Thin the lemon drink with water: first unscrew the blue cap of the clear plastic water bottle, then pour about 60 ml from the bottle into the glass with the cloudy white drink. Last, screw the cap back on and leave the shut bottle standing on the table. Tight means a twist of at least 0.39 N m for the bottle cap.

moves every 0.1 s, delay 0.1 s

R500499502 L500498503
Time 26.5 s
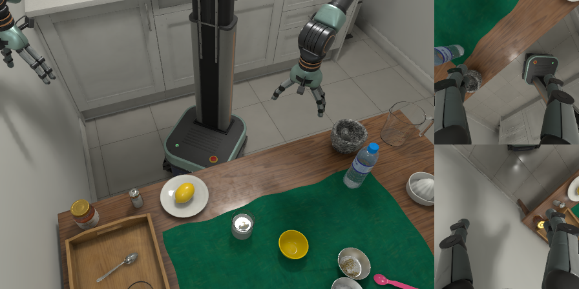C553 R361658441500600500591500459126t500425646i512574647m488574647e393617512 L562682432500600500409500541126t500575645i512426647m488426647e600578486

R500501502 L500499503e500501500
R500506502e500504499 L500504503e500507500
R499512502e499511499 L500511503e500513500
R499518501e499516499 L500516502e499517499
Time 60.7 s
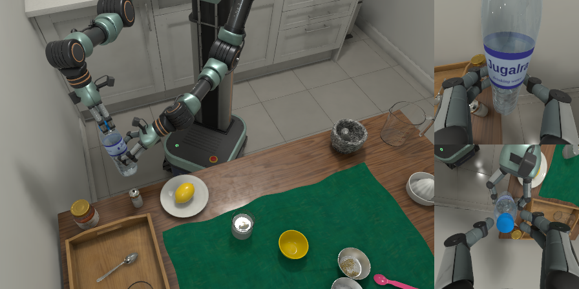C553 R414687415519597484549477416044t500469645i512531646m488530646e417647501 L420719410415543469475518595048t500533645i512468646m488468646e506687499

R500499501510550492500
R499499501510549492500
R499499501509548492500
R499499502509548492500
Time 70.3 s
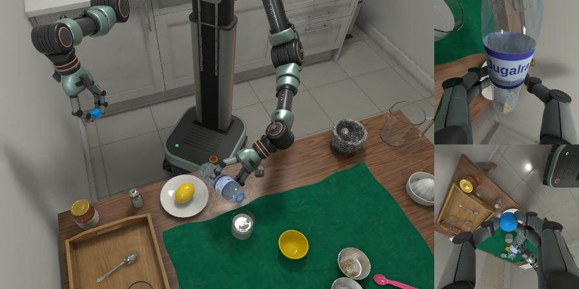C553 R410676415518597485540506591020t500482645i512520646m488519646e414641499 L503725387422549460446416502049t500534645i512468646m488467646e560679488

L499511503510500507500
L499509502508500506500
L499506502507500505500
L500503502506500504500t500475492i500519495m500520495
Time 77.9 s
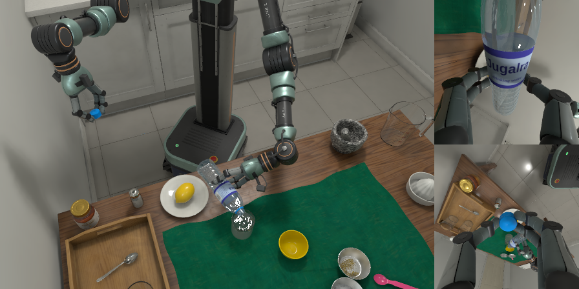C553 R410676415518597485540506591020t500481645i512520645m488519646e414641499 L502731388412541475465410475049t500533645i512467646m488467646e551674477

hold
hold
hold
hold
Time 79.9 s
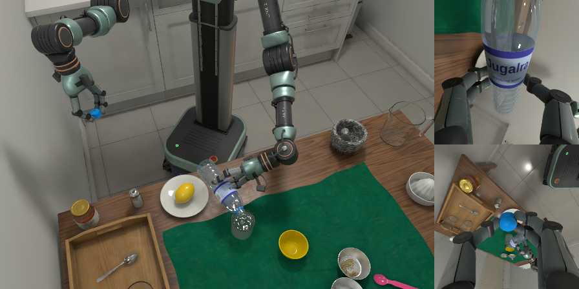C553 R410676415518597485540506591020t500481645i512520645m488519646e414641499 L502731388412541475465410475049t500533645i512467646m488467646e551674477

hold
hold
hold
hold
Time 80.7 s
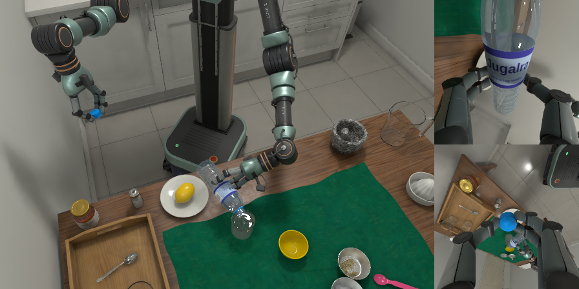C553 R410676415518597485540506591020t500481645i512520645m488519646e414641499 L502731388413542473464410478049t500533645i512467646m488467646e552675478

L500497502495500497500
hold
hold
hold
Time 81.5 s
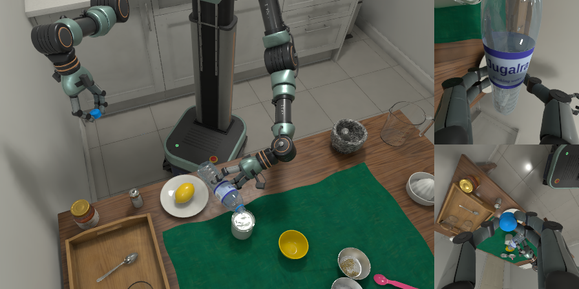C553 R410676415518597485540506591020t500482645i512520645m488519646e414641499 L502732388415544470459410484049t500533645i512467646m488467646e553677481

hold
hold
hold
hold
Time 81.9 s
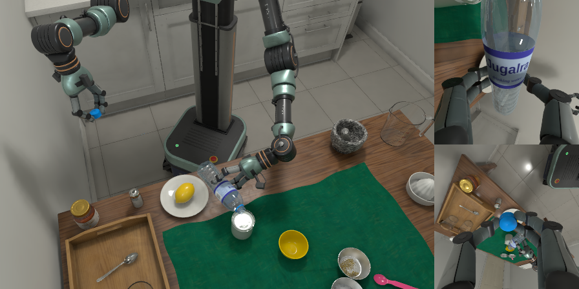C553 R410676415518597485540506591020t500482645i512520645m488519646e414641499 L502732388415544470459410484049t500533645i512467646m488467646e553677481

hold
hold
hold
hold
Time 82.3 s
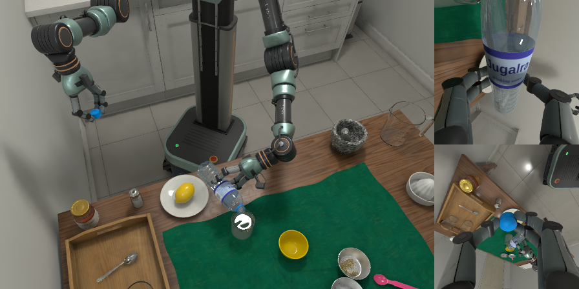C553 R410676415518597485540506591020t500482645i512520645m488519646e414641499 L502732388415544470459410484049t500533645i512467646m488467646e553677481

hold
hold
hold
hold
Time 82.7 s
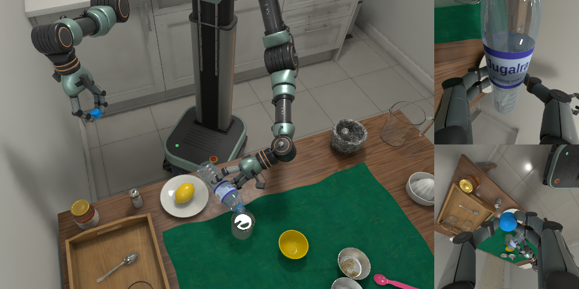C553 R410676415518597485540506591020t500482645i512520645m488519646e414641499 L502732388415544470459410484049t500533645i512467646m488467646e553677481

hold
hold
hold
hold
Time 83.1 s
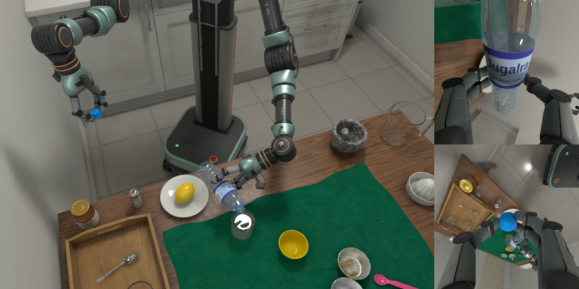C553 R410676415518597485540506591020t500482645i512520645m488519646e414641499 L502732388415544470459410484049t500533645i512467646m488467646e553677481

hold
hold
hold
hold
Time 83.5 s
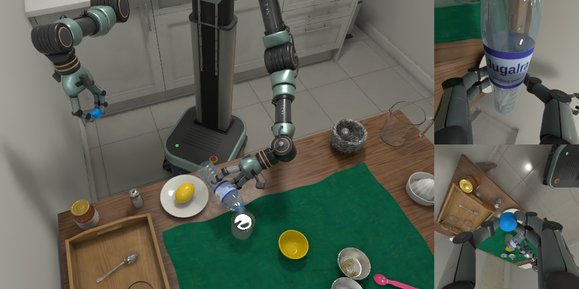C553 R410676415518597485540506591020t500482645i512520645m488519646e414641499 L502732388415544470459410484049t500533645i512467646m488467646e553677481

hold
hold
hold
hold
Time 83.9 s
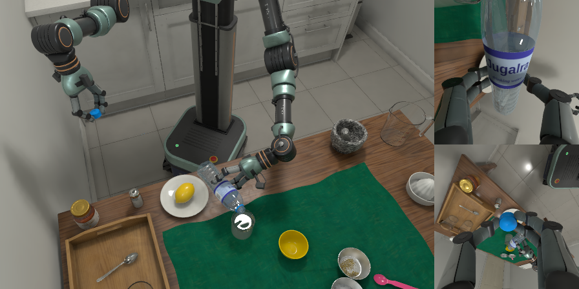C553 R410676415518597485540506591020t500482645i512520645m488519646e414641499 L502732388415544470459410484049t500533645i512467646m488467646e553677481

hold
hold
hold
hold
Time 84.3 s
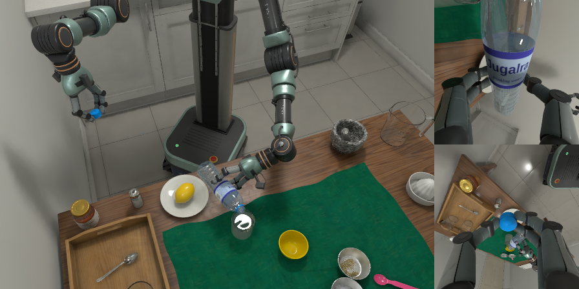C553 R410676415518597485540506591020t500482645i512520645m488519646e414641499 L502732388415544470459410484049t500533645i512467646m488467646e553677481

hold
hold
hold
L499497502498500498500t500472491i500523494m500523494
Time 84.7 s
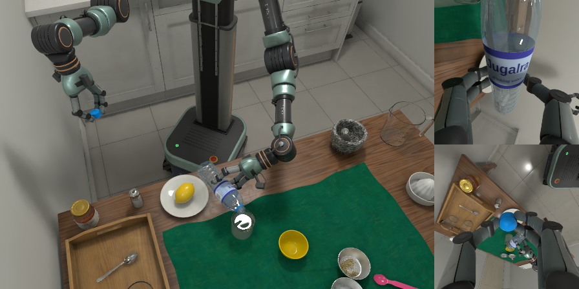C553 R410676415518597485540506591020t500482645i512520645m488519646e414641499 L502732388415544470459410484049t500533645i512467646m488467646e553677481

L499495502496500497500t500468489i500526493m500526493
L500491501494500496500t500467487i500527492m500527492
L501487501491500494500
L501484500489500492500
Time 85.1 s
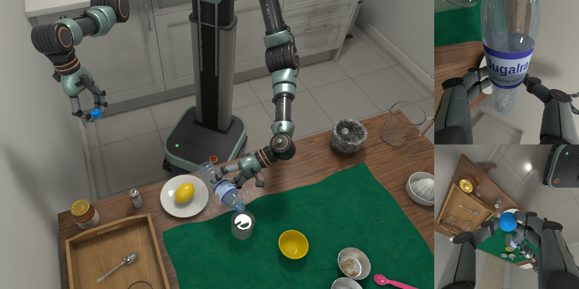C553 R410676415518597485540506591020t500482645i512520645m488519646e414641499 L502730388418546467454411490048t500533645i512468646m488467646e556678484

L501481500488500491500
L500479500486500490500
L500480501485499490500
L499481503485500490500
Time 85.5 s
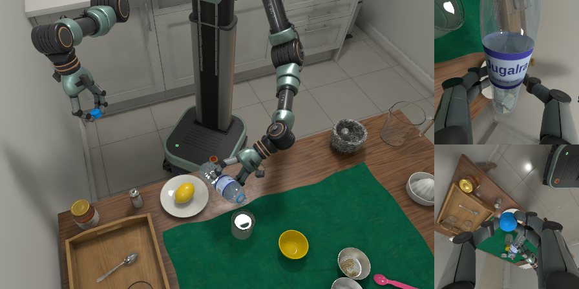C553 R410676415518597485540506591020t500482645i512520645m488519646e414641499 L503723387424550459444418505048t500532644i512468646m488467646e561679489

L497482504485500489500
L496484506485500489500
L495488507485500489500
L492491508485500490500
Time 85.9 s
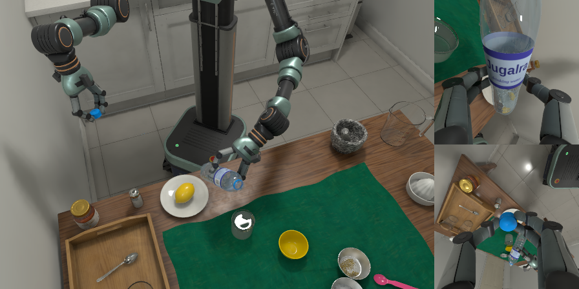C553 R410676415518597485540506591020t500482645i512520645m488519646e414641499 L502716388432551447431431523048t500532644i512468646m488467646e566679495

L487493509484501491500
L476495511484504492500
L464497513485507493500
L455498513486510495500
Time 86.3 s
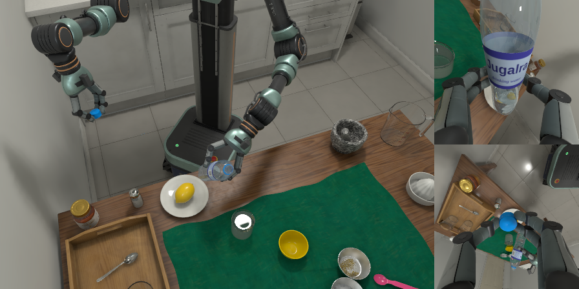C553 R410676415518597485540506591020t500482645i512520645m488519646e414641499 L497714391438546437423449539048t500532644i512468646m488467646e564683502

L451498512487512497500
L451497511488513497500
L456496510488512495500
L459495510487512493500
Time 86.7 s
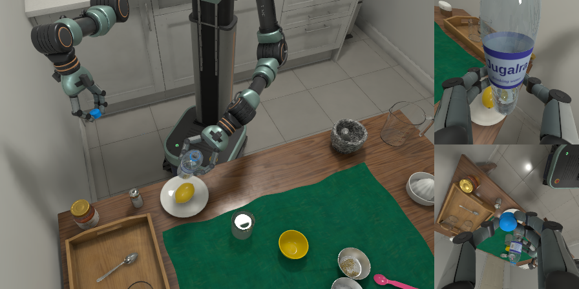C553 R410676415518597485540506591020t500482645i512520645m488519646e414641499 L474713397429537440430466562048t500532644i512468646m488467646e545691506

L462496510487512492500
L465497509488511492500
L464497509488512492500
L465500510489513492500
